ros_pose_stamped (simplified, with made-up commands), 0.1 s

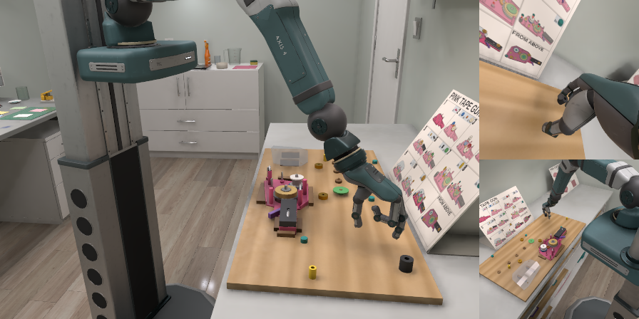R 711 -106 73, -1 0 -100, 98 -19 -1, 40, tips 15 9 124, 15 84 125, 6 43 74. Base. Camera 771 -843 493, -41 84 -36, 90 43 -3
pose: {position: {x: 0.7111, y: -0.1060, z: 0.0728}, orientation: {x: -0.771, y: -0.637, z: 0.002, w: 0.004}}
gripper: {position: 0.0398}
thumb: {thumb_x: 0.0154, thumb_y: 0.0089, thumb_z: 0.1243}
index: {index_x: 0.0152, index_y: 0.0842, index_z: 0.1253}
middle: {middle_x: 0.0064, middle_y: 0.0432, middle_z: 0.0743}
base: {forward: 0.0000, left: 0.0000, turn_left: 0.000}

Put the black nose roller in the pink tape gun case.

pose: {position: {x: 0.7543, y: -0.1351, z: 0.0727}, orientation: {x: -0.779, y: -0.627, z: 0.001, w: -0.002}}
gripper: {position: 0.0400}
thumb: {thumb_x: 0.0154, thumb_y: 0.0093, thumb_z: 0.1243}
middle: {middle_x: 0.0064, middle_y: 0.0433, middle_z: 0.0744}
base: {forward: -0.0001, left: 0.0000, turn_left: 0.000}
